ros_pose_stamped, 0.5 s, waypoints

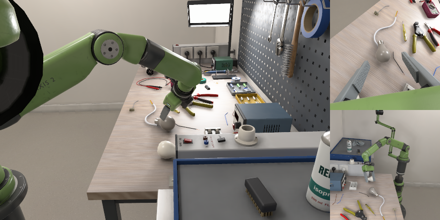R 602 43 907, 24 61 -75, 95 1 31, 86. Camera 18 -557 1305, 61 67 -43, 72 -69 -4
pose: {position: {x: 0.6024, y: 0.0434, z: 0.9075}, orientation: {x: -0.621, y: -0.700, z: -0.330, w: 0.122}}
gripper: {position: 0.0862}

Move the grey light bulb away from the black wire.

pose: {position: {x: 0.6118, y: 0.0764, z: 0.8853}, orientation: {x: -0.742, y: -0.502, z: -0.369, w: 0.248}}
